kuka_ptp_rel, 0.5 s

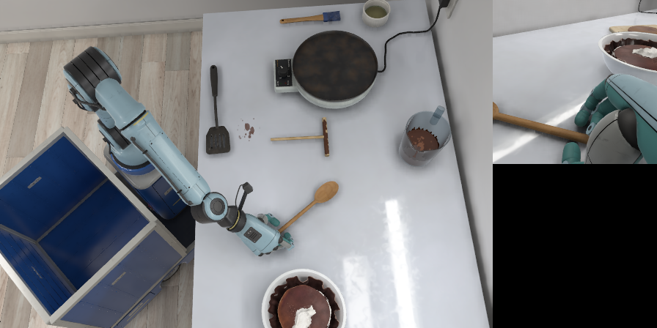R joints 92 0 24 103 69 24 -41, 353 -648 881, 53 -8 -84, -13 -99 1, 14, tips 20 33 128, 20 79 129, 8 52 88, -11 48 77, -25 46 70. Camera 111 -906 2212, 22 33 -92, 70 -71 -9

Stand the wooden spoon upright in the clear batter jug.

GRIP(5.0)
SET_thumb({thumb_x 0.0, thumb_y 2.0, thumb_z 0.0})
SET_index({index_x 1.6, index_y -6.1, index_z 0.2})
